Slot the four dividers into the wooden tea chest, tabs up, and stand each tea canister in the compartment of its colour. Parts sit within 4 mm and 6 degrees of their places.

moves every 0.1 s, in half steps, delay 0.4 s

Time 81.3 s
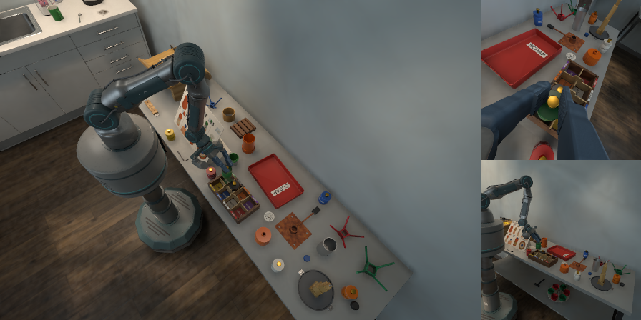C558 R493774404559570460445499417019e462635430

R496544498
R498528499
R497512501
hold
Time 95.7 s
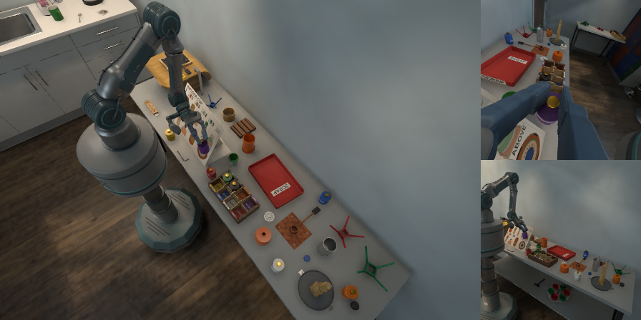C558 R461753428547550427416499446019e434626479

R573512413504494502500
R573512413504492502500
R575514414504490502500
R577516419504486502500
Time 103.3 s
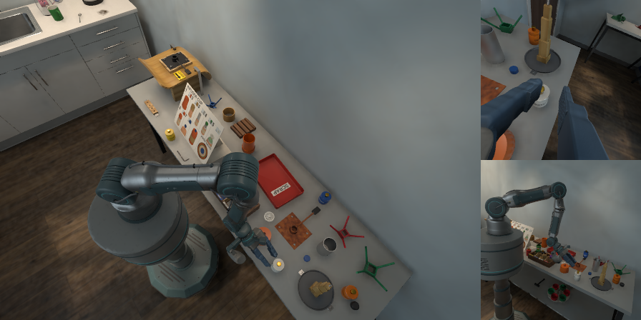C558 R540780290557561445431499427033e506645325

B471452500
B474458500
B478463500
B481469500
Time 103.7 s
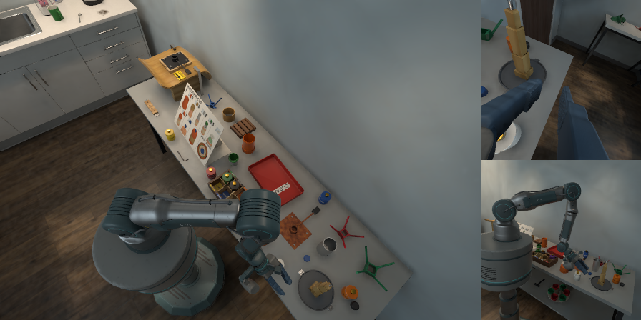C558 R553780264557561445431499427033e518645299

B485474500
B488481500
B492487500
B496494500
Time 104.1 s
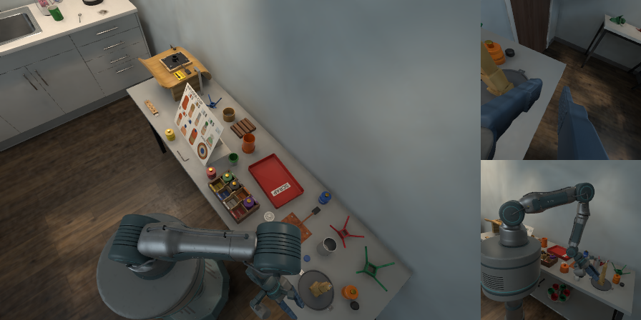C558 R562780245557562445431499427033e527645280

hold
hold
R488500521500498500500
R479506545500496500500
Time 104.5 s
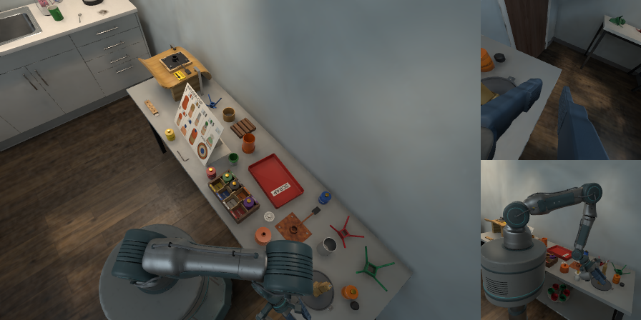C558 R566780235557562445431499427033e531645271

R467510575500490500500
R460512596500486500500
R455512607500484500500
R454512609501480498500
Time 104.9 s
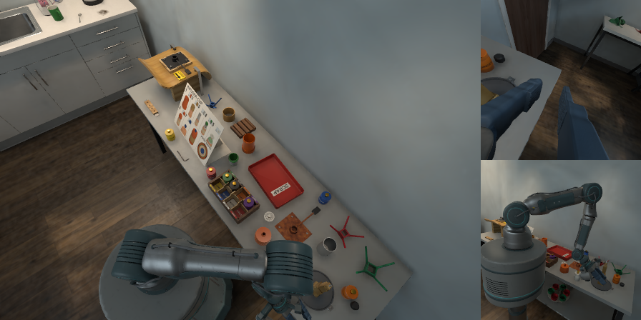C558 R566780237557561446432499427033e532646271

R452512608501478498500
R451512605500476500500
R453510606498474499500
R452512608500474500500
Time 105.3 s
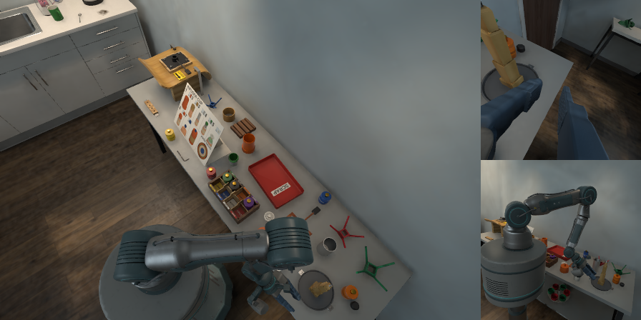C558 R559783255562562451438499421033e534650288

R451512610501474498500
R450510609501474498500
R449508606500472500500
R447508605502472501500
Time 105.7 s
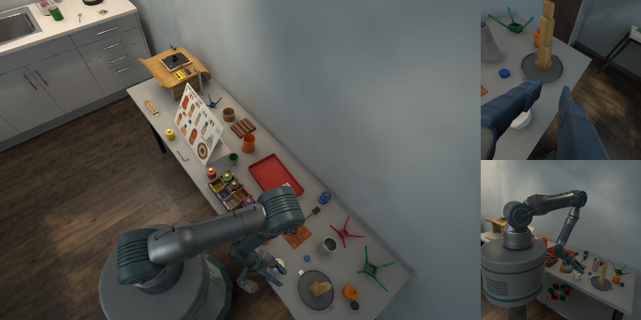C558 R549785278569561462452499412033e532656311

R445506605502472501500
R442504606500472500500
R442502606500472500500
R440500605500472500500
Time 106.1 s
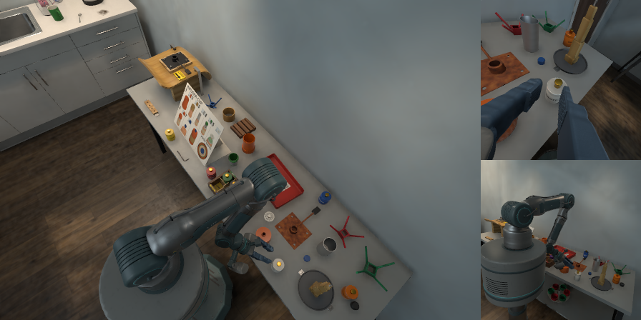C558 R539788301576560475470499405033e522662336

R438498601501472503500
R436496600501470503500
R434494600502470501500
R432492599500470500500
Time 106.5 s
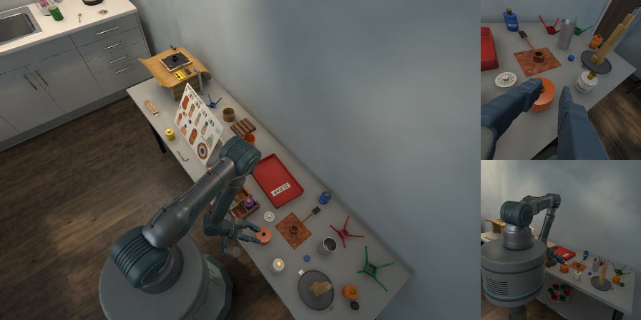C558 R528789323579560491490499401033e503665359

R430490598499470502500
R429490595501468503500
R429488595501468503500
R429486593501468503500
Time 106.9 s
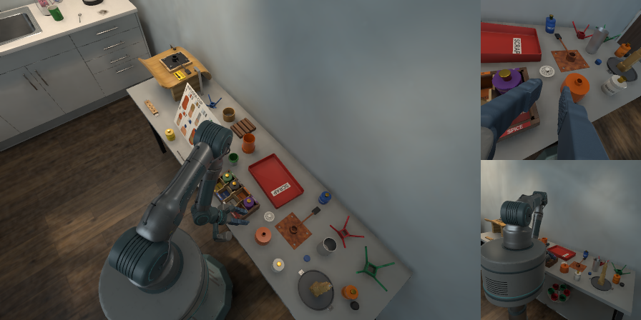C558 R515789344579561508510499401033e481663373

R428484594501468503500
R427484592499466502500
R426484593499464502500
R427486592501464503500
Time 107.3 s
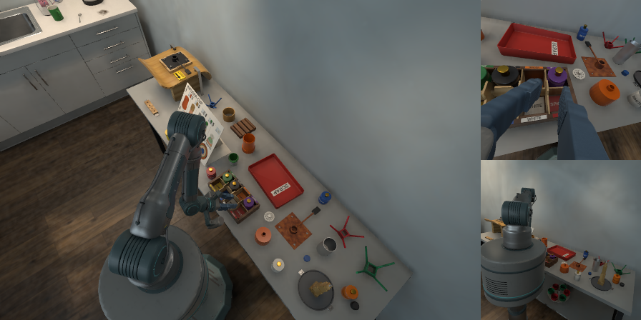C558 R501787365575562525532499405033e459658380

R429488591500462504500
R432490590498462504500
R438496586498462504500
R447502581498464504500
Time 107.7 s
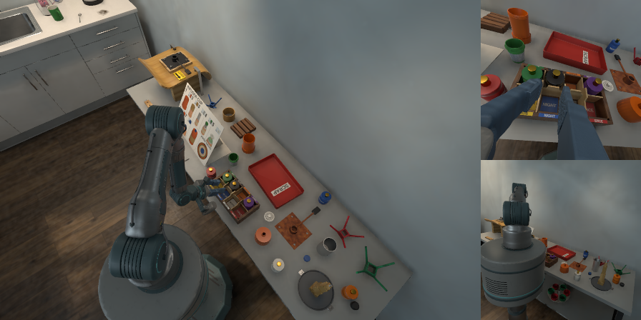C558 R485784385566563541554499416033e444652381

R470512561499472502500
R490518541499480502500
R500514520
hold
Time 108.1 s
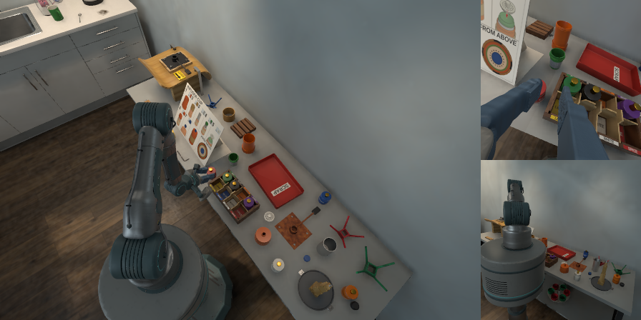C558 R471783404552564556574499433033e437647379

hold
hold
R502498496
hold
